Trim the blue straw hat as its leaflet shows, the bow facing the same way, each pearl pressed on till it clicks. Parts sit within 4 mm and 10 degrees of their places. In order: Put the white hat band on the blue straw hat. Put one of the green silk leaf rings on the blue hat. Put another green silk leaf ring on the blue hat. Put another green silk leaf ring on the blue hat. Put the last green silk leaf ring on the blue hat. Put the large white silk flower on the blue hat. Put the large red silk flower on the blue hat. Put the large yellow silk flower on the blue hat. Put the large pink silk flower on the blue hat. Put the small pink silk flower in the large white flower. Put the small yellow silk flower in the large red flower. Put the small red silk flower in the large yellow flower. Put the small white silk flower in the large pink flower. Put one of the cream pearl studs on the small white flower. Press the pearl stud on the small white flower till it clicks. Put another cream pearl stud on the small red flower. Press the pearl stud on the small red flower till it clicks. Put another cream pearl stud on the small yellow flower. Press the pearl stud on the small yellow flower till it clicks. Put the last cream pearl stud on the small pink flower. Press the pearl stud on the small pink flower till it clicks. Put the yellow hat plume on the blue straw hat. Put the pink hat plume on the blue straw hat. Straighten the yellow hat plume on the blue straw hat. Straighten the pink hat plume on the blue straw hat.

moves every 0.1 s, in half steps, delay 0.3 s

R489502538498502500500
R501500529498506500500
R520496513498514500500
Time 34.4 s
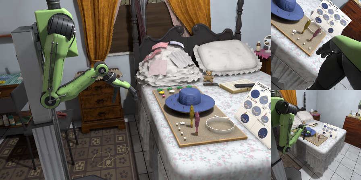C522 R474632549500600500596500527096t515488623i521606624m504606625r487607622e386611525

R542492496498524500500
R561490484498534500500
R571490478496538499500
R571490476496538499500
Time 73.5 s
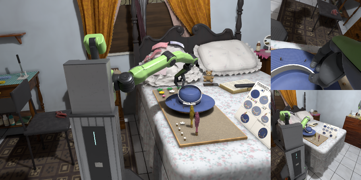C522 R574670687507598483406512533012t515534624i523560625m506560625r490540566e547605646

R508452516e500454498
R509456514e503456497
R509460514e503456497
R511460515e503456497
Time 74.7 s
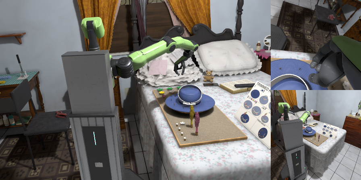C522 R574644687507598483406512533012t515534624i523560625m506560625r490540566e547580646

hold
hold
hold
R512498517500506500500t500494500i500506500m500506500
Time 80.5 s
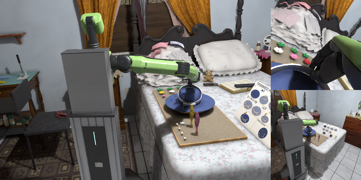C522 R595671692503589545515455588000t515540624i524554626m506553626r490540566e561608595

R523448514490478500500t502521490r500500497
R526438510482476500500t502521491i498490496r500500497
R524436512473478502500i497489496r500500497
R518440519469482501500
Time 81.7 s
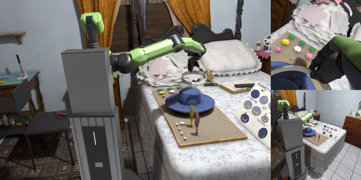C522 R594642696492600503487496599000t515540624i523552625m505551624r490541558e555575627

R510506517498500500500
R513506513
hold
R510510517e504506493
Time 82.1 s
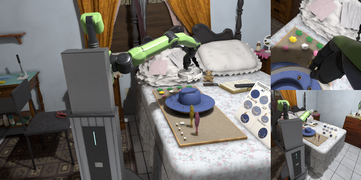C522 R588640702493599488486511598000t515540624i524551625m505551624r490542557e550572638

R511520515e503516495
R511534515e503530495
R513548515e504540493
R513560515e504548493
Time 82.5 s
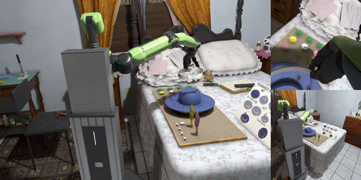C522 R588640702493599488486511598000t515540624i524551625m505551624r490542556e550572638

R511562515e504550493
R511556515e503548495
R511552515e503546495
R511552515e503546495
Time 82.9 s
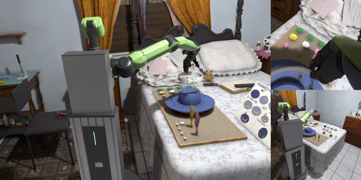C522 R589648702493599488486511598000t515540624i524551625m505551624r490542556e550580638

R511554515e503546495
R513550515e503546495
R511552515t501520491i497490495r500501499e503546495
R511552515e503546495
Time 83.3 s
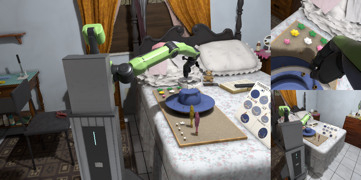C522 R588658702493599488486511598000t515540624i524551625m505551624r490542556e550589638

R511552515e503546495
R511544515e501544494
R511532515e501536496
hold
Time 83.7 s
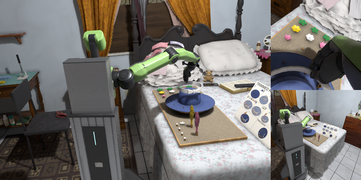C522 R589667702493599488486511598000t514540624i523551625m505551624r490543556e550599638

R509508512
hold
hold
hold
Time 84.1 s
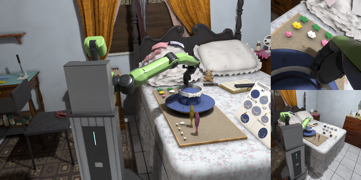C522 R589673702493599488486511598000t514540624i523551625m505551624r490543556e550606638

R508514516496500499500
R508520520493500496500
R507524522491500496500
R507524522493500496500
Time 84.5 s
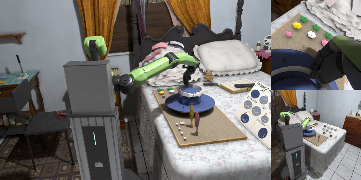C522 R589673702493599488486511598000t514540624i523551625m505551624r490543555e550606638

hold
R509510514498500500500
hold
hold
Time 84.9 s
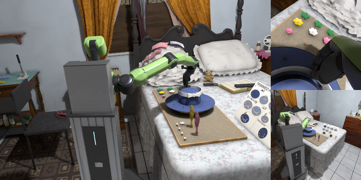C522 R588676703495598483486516598000t514540624i523551625m505551624r490543555e549607642

hold
hold
Rt501511496i499495498m500496498
Rt500499500i500499500m500499500
Rt500499500i500502500m500502500
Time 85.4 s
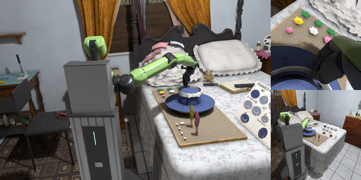C522 R588676704495598482486517598000t514540624i523551625m505551624r490543555e548607642

Rt500498500i500503500m500503500
Rt500498500i500504500m500505500
Rt500496499i500506500m500506500r500499502
Rt501496500i500506501m501505501r500499505
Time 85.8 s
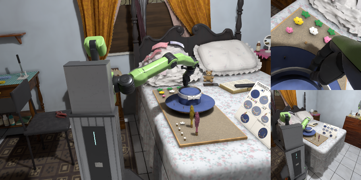C522 R588676704495598482486517598000t514537624i523552625m505552624r490543555e548607642

Rm501504501r500499505
Rr500499505
Ri500501500r500499505
R510506511500496500500r500499505
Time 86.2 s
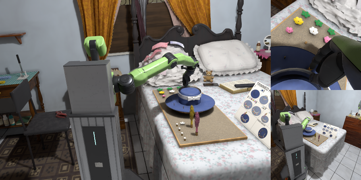C522 R588676704495598482486517598010t514533624i523558625m505558625r490542559e548607642

R511502505500492500500r500499504
R513502497500486500500r500499502
R512502494500484500500
R511500496500486502500
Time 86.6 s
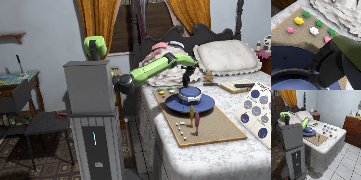C522 R588676703496598482485517597013t515532624i523560625m506560625r490541565e548607642

R513496499500488502500
R512492503500490500500t500498501m501501500
R510490509500492500500t500500501
R509488512500494500500t500501500
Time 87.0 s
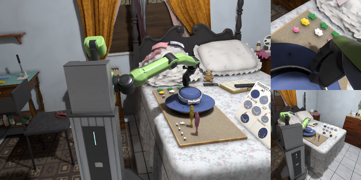C522 R588675700497598482475517595012t515533624i523560625m506560625r490540566e549607641

R509486512500494500500
R509490512
hold
hold
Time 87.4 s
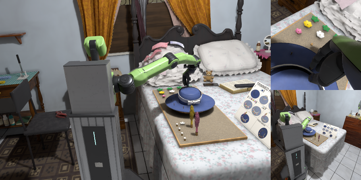C522 R589672699498598482470517594012t515533625i523560625m507560625r490540566e549607640

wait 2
R516500520507498497500t500504500i500496500m500496500
R520494527516498493500t500505500i500495500m500495500
R525492533525500489500t500505500i500495500m500495500
R529492534530500486500t500505500i500494500m500495500
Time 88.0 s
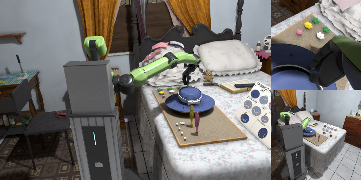C522 R589670699498598482469517594012t515534624i523560625m507561625r490540566e549606641

R533496534534502485500t500505500i500495500m500495500
R531498534534504485500t500502500i500498500m499499500
R530504532534506485500t500507498i499496499m499496499r500500499
R530508530532508485500t501514495i498492497m499493497r500500497
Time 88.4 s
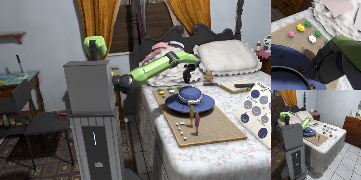C522 R592668703506600497469504595001t515539625i524555626m507555625r490540566e551604635

R529512527532512485500t502521491i497489495m499489495
R527514525532514487500t502513495i498493497m500494497r500500497
R526518522531516489500t501503499i500498499m500499499r500500497
R524518520529518488500t501502499r500500497
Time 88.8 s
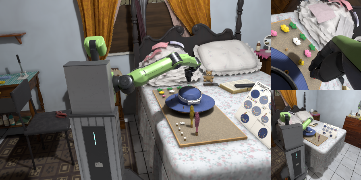C522 R596667707517596520473485595000t515543624i523551626m506551625r490540565e555604625

R523518518529522490500t500502499i500498499r500500497
R519516517527524490500m500499500r500501498
R515518516527526492500r500501499
R515516516524526493500r500501500
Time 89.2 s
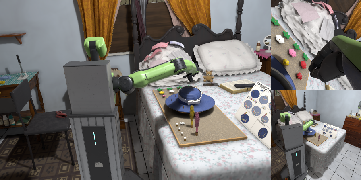C522 R601668709529588538481467592000t515543624i524551625m506551625r490540561e559610614

R514516518524528495500r500500501
R512512517521530497500r500500501
R510508519519532498500
R508504518516532500500m500498499
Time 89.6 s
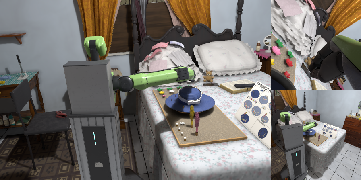C522 R603669709542578547495451587000t515543624i524551625m506551625r490541559e561621604

R507504516514534501500
R507500514512536503500
R502500509507536504500
R499500504504536507500
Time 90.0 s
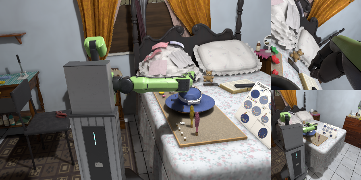C522 R605669709553571547513439578000t515543624i524551625m506551625r490541560e561636599

R498500501503536507500
R496498507500536508500
R495498513493536511500
R491498514488534516500
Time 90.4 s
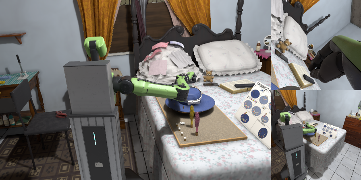C522 R605669706562570537533435568000t515543624i524551625m506551625r490541560e559650600

R485498511484530517500
R479498511481524520500
R476496513477520521500
R474494513474516523500
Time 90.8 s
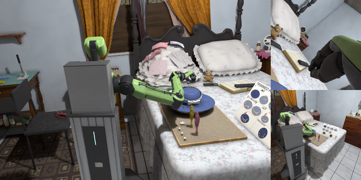C522 R604669705562576519554441560000t515543624i524551625m506551625r490541560e553667612

R473494510472512522500
R471494508472508522500
R470494505472504522500
R470494505472502524500
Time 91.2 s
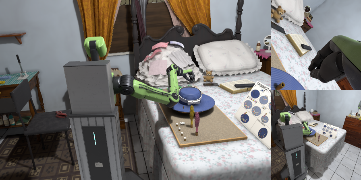C522 R600667704551586498571460558000t515543624i524551625m506551625r490541560e547670628

R472496506472500522500
R474502506475498521500
R481518510482500514500
R489530514
